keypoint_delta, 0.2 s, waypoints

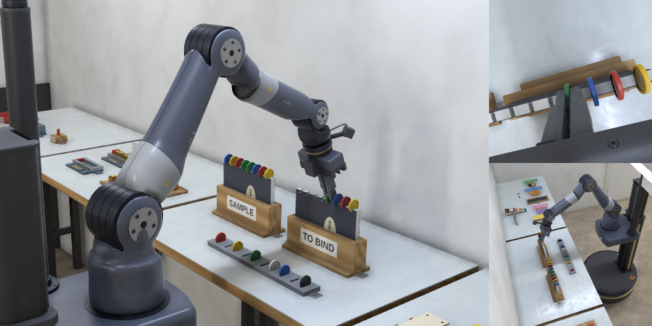R 214 572 1679, 27 94 22, 62 0 -78, 4. Base. Camera 1569, 0 28 96, 100 -1 0

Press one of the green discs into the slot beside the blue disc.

R500500500493500509508500490 B500500500
